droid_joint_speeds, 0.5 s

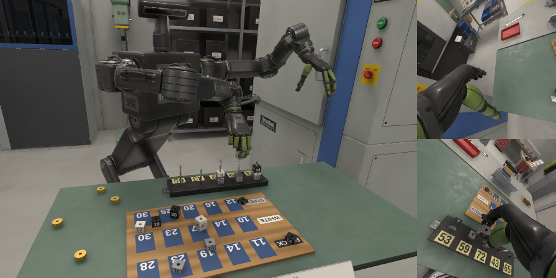R joints 92 -2 -100 105 63 -106 135, 395 54 132, 1 0 -100, 86 -50 1, 19, tips 15 29 124, 24 63 125, 6 63 125, -10 43 56, -22 42 51. L joints 93 65 -63 104 76 -89 36, 501 330 336, 0 0 -100, -100 0 0, 96, tips 15 12 123, 21 -106 124, 4 -106 125, -13 -107 122, -28 -104 102. Torso joints 356. Base. Camera 880 -625 480, -65 68 -34, 72 69 3

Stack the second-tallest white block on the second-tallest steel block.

[-0.17, 0.00, -0.03, -0.03, -0.18, 0.00, -0.03, 0.96, 0.000, 0.000, 0.000, 0.000, 0.000, 0.000, 0.000, 0.000, 0.000, 0.000, 0.000, 0.000, 0.000, 0.000, 0.000, 0.00, 0.00, -0.01, 0.00, 0.00, 0.01, 0.00, 0.00, 0.000, 0.000, 0.000, 0.000, 0.000, 0.000, 0.000, 0.000, 0.000, 0.000, 0.000, 0.000, 0.000, 0.000, 0.000, 0.001, 0.000, 0.000, 0.000]
